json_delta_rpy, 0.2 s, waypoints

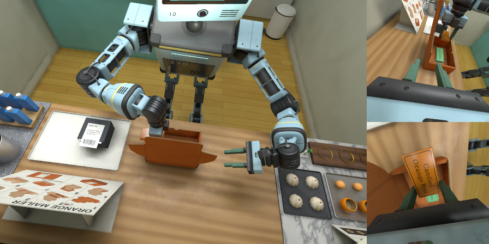R 500 -83 114, -2 4 -100, -100 -1 1, 56. L 595 199 189, 0 -88 -48, -100 -1 2, 40. Base. Camera 874 2 898, -50 1 -86, -12 99 8

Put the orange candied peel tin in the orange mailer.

{"right": {"position": {"x": 2.7, "y": 62.3, "z": -3.0}, "rotation": {"roll": 0.2, "pitch": -0.3, "yaw": 0.0}, "grip": 0.42}, "left": {"position": {"x": 0.0, "y": 0.1, "z": 0.0}}, "base": {"forward": -0.1, "left": 0.1, "turn_left": 0.0}}
